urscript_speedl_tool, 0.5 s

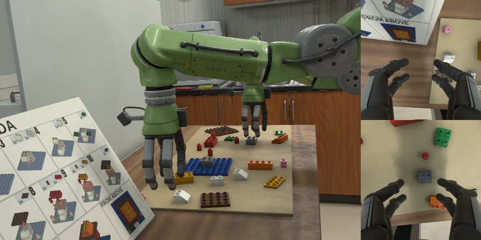R 221 305 1234, -1 100 0, 43 1 90, 67, tips 18 -42 147, 18 42 147, -18 41 146, -18 -41 146. L -47 265 739, 0 100 0, 25 0 97, 50, tips 18 33 146, 18 -33 146, -18 -33 146, -18 33 146. Base. Camera 366, -2 20 98, 100 8 0

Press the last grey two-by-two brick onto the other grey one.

speedl(in_tool([-0.005, 0.020, 0.007, -0.01, 0.00, -0.08]), a=5) # right
rq_move(118) # right
set_thumb([0.000, 0.000, 0.000]) # right
set_index([0.000, 0.000, 0.000]) # right
set_middle([0.000, 0.000, 0.000]) # right
set_ring([0.000, 0.000, 0.000]) # right
speedl(in_tool([0.000, -0.001, 0.001, 0.00, 0.00, 0.00]), a=5) # left
rq_move(154) # left
set_thumb([0.000, 0.000, 0.000]) # left
set_index([0.000, 0.000, 0.000]) # left
set_middle([0.000, 0.000, 0.000]) # left
set_ring([0.000, 0.000, 0.000]) # left
set_base([0.000, 0.000, 0.000])
